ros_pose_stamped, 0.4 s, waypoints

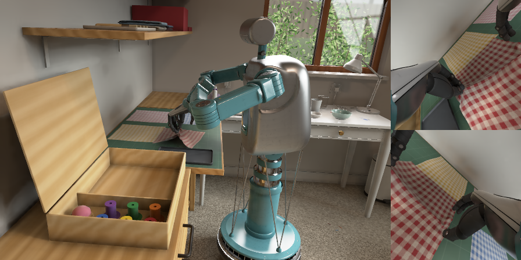R 455 -102 56, 0 0 -100, 99 -12 0, 55, tips 15 12 125, 24 81 126, 6 82 125. L 478 86 69, 0 0 -100, -99 13 0, 0, tips 15 -42 124, 25 -46 124, 6 -44 124. Base. Camera 315 1421 532, 5 -94 -32, -100 -7 4
right_pose: {position: {x: 0.4550, y: -0.1022, z: 0.0563}, orientation: {x: 0.750, y: 0.661, z: -0.001, w: 0.002}}
right_gripper: {position: 0.0547}
right_thumb: {thumb_x: 0.0153, thumb_y: 0.0115, thumb_z: 0.1247}
right_index: {index_x: 0.0236, index_y: 0.0808, index_z: 0.1255}
right_middle: {middle_x: 0.0061, middle_y: 0.0817, middle_z: 0.1255}
left_pose: {position: {x: 0.4782, y: 0.0862, z: 0.0689}, orientation: {x: -0.661, y: 0.751, z: -0.001, w: 0.000}}
left_gripper: {position: 0.0000}
left_thumb: {thumb_x: 0.0152, thumb_y: -0.0423, thumb_z: 0.1245}
left_index: {index_x: 0.0245, index_y: -0.0463, index_z: 0.1244}
left_middle: {middle_x: 0.0056, middle_y: -0.0443, middle_z: 0.1243}
base: {forward: 0.0000, left: 0.0000, turn_left: 0.000}

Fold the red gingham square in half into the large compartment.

right_pose: {position: {x: 0.4561, y: -0.0964, z: 0.0440}, orientation: {x: 0.750, y: 0.662, z: -0.001, w: 0.002}}
right_gripper: {position: 0.0502}
right_thumb: {thumb_x: 0.0154, thumb_y: 0.0139, thumb_z: 0.1247}
right_index: {index_x: 0.0236, index_y: 0.0782, index_z: 0.1255}
right_middle: {middle_x: 0.0061, middle_y: 0.0786, middle_z: 0.1255}
left_pose: {position: {x: 0.4782, y: 0.0862, z: 0.0689}, orientation: {x: -0.660, y: 0.751, z: -0.001, w: 0.000}}
left_thumb: {thumb_x: 0.0170, thumb_y: -0.0585, thumb_z: 0.1181}
left_index: {index_x: 0.0215, index_y: -0.0392, index_z: 0.1214}
left_middle: {middle_x: 0.0056, middle_y: -0.0391, middle_z: 0.1211}
